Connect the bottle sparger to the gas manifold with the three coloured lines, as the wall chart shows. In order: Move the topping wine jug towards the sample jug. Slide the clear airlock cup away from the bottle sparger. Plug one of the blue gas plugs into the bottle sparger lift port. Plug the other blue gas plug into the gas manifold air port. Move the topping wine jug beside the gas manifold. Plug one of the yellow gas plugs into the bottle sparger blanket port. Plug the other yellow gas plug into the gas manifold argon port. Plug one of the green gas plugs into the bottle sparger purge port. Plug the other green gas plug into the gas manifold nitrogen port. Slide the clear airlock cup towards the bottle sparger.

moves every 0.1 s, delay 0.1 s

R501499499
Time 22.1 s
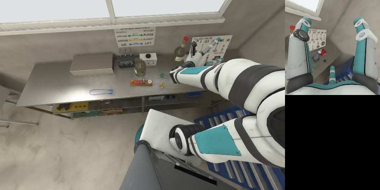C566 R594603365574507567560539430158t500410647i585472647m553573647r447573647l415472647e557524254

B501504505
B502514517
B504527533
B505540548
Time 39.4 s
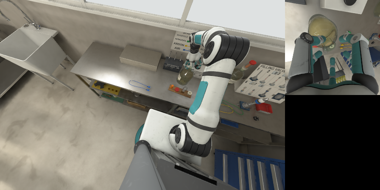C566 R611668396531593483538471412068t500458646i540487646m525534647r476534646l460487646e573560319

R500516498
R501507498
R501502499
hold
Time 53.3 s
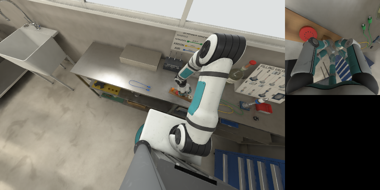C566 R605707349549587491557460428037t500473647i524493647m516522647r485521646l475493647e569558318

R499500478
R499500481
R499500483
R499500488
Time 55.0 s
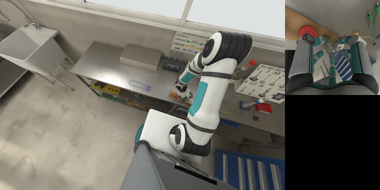C566 R604707338549587491557460429060t500461646i535489646m522531646r478531646l464489646e569555316

hold
R500485499l500499500
R500469499
R498460499501502500500
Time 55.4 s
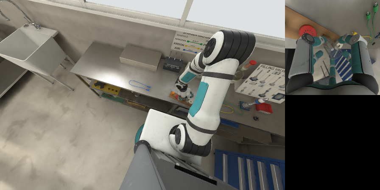C566 R604703338549587491557460429062t500461647i537488646m523532647r477532647l463488646e568554314

R494460501503506499500
R479472506506513496500
R464487511509519494500
R453496515509519494500
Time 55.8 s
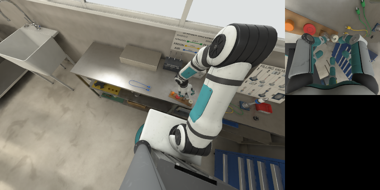C566 R597690340551586490546463419062t500461646i537488646m523532647r477532647l463488646e563543304

R449499516509517495500
R448502515508515496500
R449503515508514496500
R449504515507513497500
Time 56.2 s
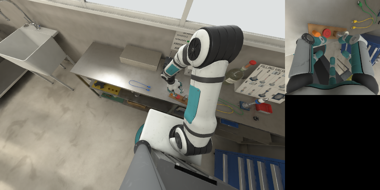C566 R576690347554583488522472406062t500461646i537488646m523532647r477532647l463488646e551546307

R449505515507512497500t500501500i499500500m499498500r501499500l501501500
R449506515507512497500t500505500i496501500m497495500r503496500l505502500
R450507516507512496500t500508500i492502500m495493500r505493500l508503500
R450508516507512496500t500511500i490503500m493491500r506491500l510503500
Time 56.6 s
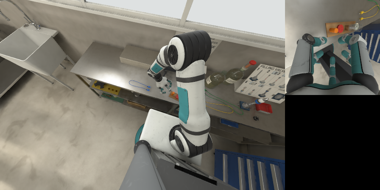C566 R554692353557581486503482402057t500464647i535489646m521529647r479530647l466489646e538553311

R450509515507512497500t500511500i489503500m496495500r506491500l510503500
R450509515508512497500t500505500i496501500m496495500r503496500l505502500
R450510515508512496500t500504500i495501500m497496500r503496500l504501500
R450513515509513496500t500508497i489504495m492489495r507491495l511504495
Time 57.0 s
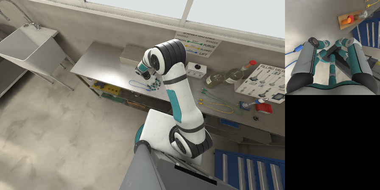C566 R532696360559580485484493402037t500474647i525492647m516522647r484521647l475492647e525563315

R452516515509514495500t500501500i499500500m499498499r501499500l501500500
R456518514510515495500i500500501r500500501l500500501
R462521512511516494500r498503502
R475522507511515495500
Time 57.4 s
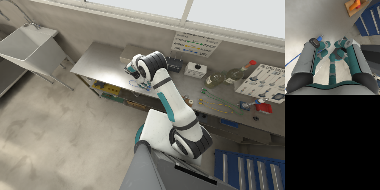C566 R512703366561577483463509407030t500476646i522493646m513518646r486519646l478493646e514579318

R487522503509512496500
R496513501505507498500
hold
hold
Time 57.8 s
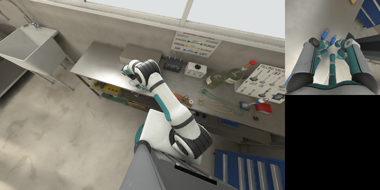C566 R506711368563575481451520415032t500476647i523492647m514519646r486519646l477493647e509592319

hold
hold
hold
R504503497500500499500
R508508495499500497500
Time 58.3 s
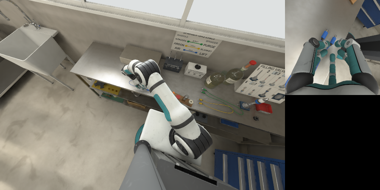C566 R506711368563576482451520415032t500476647i523492647m514519646r486519646l477493647e509591320

R512514493499500496500
R514516492499501496500
R513515493499501497500
R510512496500500498500
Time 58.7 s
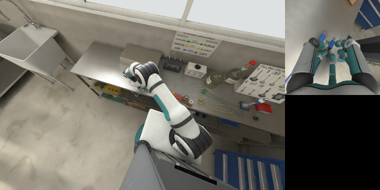C566 R511717365567572480451521415032t500476647i523492647m514519646r486519646l477493647e509596321

R506508497
R504504498
R503503498l498500500
R502502498r497501501l497500501
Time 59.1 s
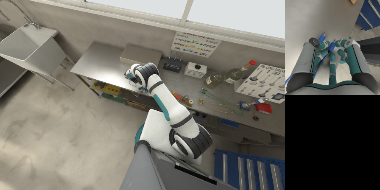C566 R513720365568571480452522415030t500476647i523492647m514519646r488518645l480493646e509599322

Rr496502502l495500502
hold
Rt500502500i498501500m500500501r497501502l497501502
R502500498t500505500i495502500m498497500r500498501l502502501
R502499498i495502500m495494500r500497501
Rt500505500i495502500m497496500r501497501l503502501
Rt500505500i495502499m497496500r501497500l504502500
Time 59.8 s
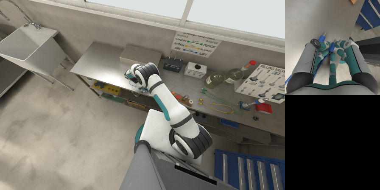C566 R514720365567571480452522415025t500480647i519494647m512517646r489516646l482494646e509598322

R501500499t500505500m498497500r502496500
Rt500502499i496501498m498496498r502497498l504502498
R501500499t500503498i493502497m496494497r504494497l507503497
Rt500503498i493502497m496494497r503494497
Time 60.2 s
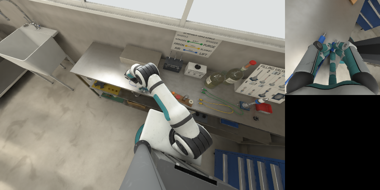C566 R514720365568571480452522415016t500485646i514496646m509513646r491514646l485494647e509599322

Rt500503499m497496498
Ri497501499
R500494499
R500488498r501495498
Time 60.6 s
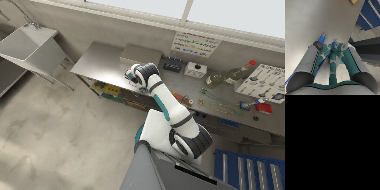C566 R514721365568571480452522415010t500487645i510496644m506509644r494513645l488494646e509599322

R500480498t500502499
R501475499
R501478499t500499501i504499502m502502502r497499501l498502501
R501484499
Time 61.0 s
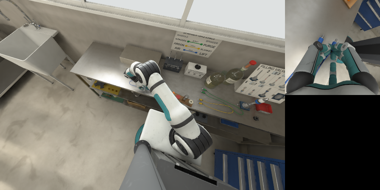C566 R514714365568571480452522415010t500487645i510496645m506509644r494513645l488494646e510593321

R500491499t500499501r497498501l498502501
hold
hold
Rr499496499l501503499
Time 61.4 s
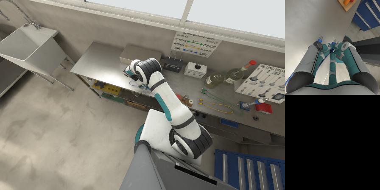C566 R514710365568571480452522415014t500486646i513495646m508511646r491514647l485494648e510590320

R502497499500499500500
R506490499500494500500
R512483499500488499500r500496499l502504498
R520482500500484499500
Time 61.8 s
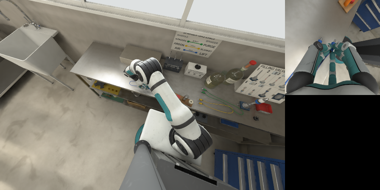C566 R515708365568571482455522413014t500485647i514495646m508511646r491513647l485494648e511587319

R529484502500482499500
R538487504500480499500r500495498l503504498
R544489504500480499500l503505498
R550491506500481498500r501495498
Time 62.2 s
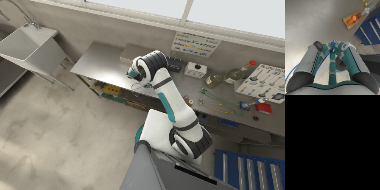C566 R526702367572570501479522405014t500485647i514495646m508511646r491513648l485494647e515575316

R554493507501481498500l503505498
R556495507501481499500
R556497508501482499500r500494497l503505498
R556498509501483499500l503506498
